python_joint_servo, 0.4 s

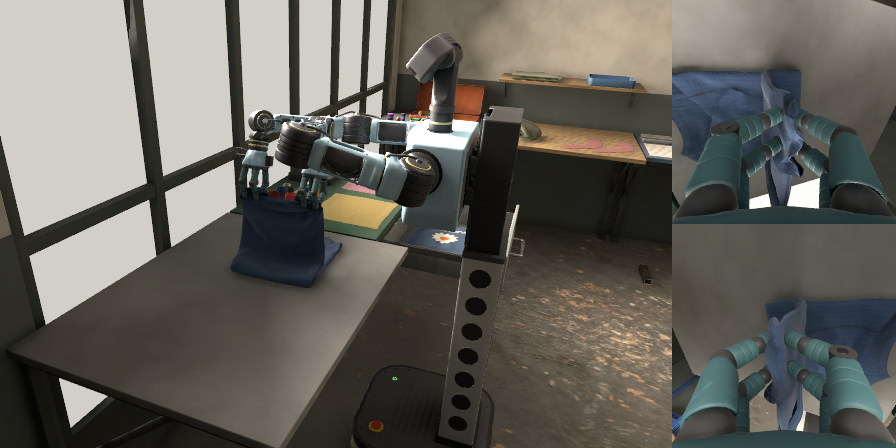R joints 89 -4 -75 39 -89 86 -46, 587 64 956, 0 32 -95, -2 -95 -32, 2, tips 19 -12 129, 19 7 127, -19 9 128, -19 -9 129. L joints 106 18 -99 104 103 -101 -5, 393 65 955, 0 31 -95, -2 95 31, 1, tips 18 11 128, 19 -7 127, -19 -7 128, -19 11 129. Torso joints 636. Base. Camera -146 1358 1512, 31 -86 -40, -94 -35 3
right.servo_j([1.556, -0.078, -1.309, 0.676, -1.552, 1.500, -0.810])
right.gripper.move(0.002)
right.move_thumb(0.019, -0.012, 0.129)
right.move_index(0.019, 0.007, 0.127)
right.move_middle(-0.019, 0.009, 0.128)
right.move_ring(-0.019, -0.009, 0.129)
left.servo_j([1.857, 0.309, -1.723, 1.808, 1.789, -1.766, -0.090])
left.gripper.move(0.001)
left.move_thumb(0.018, 0.011, 0.128)
left.move_index(0.019, -0.007, 0.127)
left.move_middle(-0.019, -0.007, 0.128)
left.move_ring(-0.019, 0.011, 0.129)
torso.move(0.636)
base.move(0.000, 0.000, 0.000)

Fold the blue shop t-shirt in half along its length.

right.servo_j([1.589, -0.105, -1.307, 0.631, -1.548, 1.533, -0.818])
right.gripper.move(0.000)
right.move_thumb(0.019, 0.011, 0.116)
right.move_index(0.019, -0.023, 0.106)
right.move_middle(-0.019, -0.023, 0.105)
right.move_ring(-0.019, 0.025, 0.104)
left.servo_j([1.870, 0.325, -1.696, 1.810, 1.811, -1.777, -0.099])
left.gripper.move(0.000)
left.move_thumb(0.018, -0.012, 0.116)
left.move_index(0.019, 0.024, 0.105)
left.move_middle(-0.019, 0.024, 0.105)
left.move_ring(-0.019, -0.025, 0.103)
